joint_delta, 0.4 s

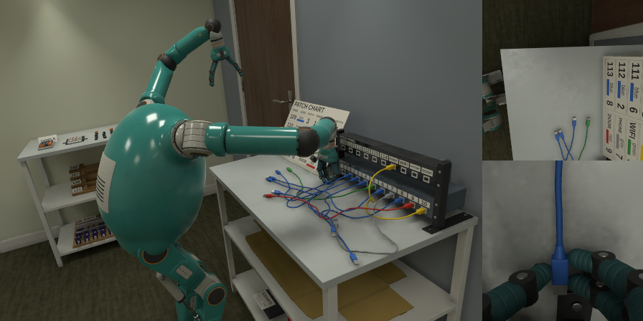R joints 85 63 -64 80 84 -81 -50, 586 -291 817, 5 2 -100, 8 100 3, 11, tips 0 -17 145, 12 12 147, -12 11 147. L joints 147 71 -80 91 -64 111 40, 456 206 1234, 17 5 -98, 95 -27 15, 126, tips 0 75 145, 12 -74 147, -12 -74 147. Torso joints 422. Base. Camera -367 -1172 1413, 49 80 -35, 82 -56 -11

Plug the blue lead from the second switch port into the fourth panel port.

R498499499500498502500489t500533480i500475487m500475486 L501500500499500501500500 B500500500
